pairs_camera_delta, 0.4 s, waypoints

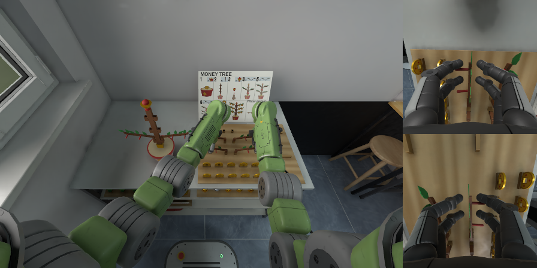R 291 64 849, 18 60 78, -1 79 -61, 24, tips 19 -20 146, 18 20 146, -18 20 146, -18 -20 146. L 23 64 848, -18 60 78, 0 -79 61, 24, tips 19 20 147, 18 -20 146, -18 -20 146, -18 20 147. Base. Head 0 52. Camera 789, 0 -61 -79

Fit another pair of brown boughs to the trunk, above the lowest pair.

R: position x=+0 y=+3 z=+3 rotation rx=-0.3 ry=-0.3 rz=-0.4 grip=+1 thumb thumb_x=+0 thumb_y=+0 thumb_z=+0 index index_x=+0 index_y=+1 index_z=+0 middle middle_x=+0 middle_y=+0 middle_z=-1 ring ring_x=+0 ring_y=-1 ring_z=+0 | L: position x=+0 y=+4 z=+4 rotation rx=+0.5 ry=+0.0 rz=-0.1 grip=+1 index index_x=+0 index_y=+0 index_z=+0 middle middle_x=+0 middle_y=-1 middle_z=+0 ring ring_x=+0 ring_y=+1 ring_z=+0 | base forward=+0 left=+0 turn_left=+0.0 | head pan=-0.4 tilt=+0.1
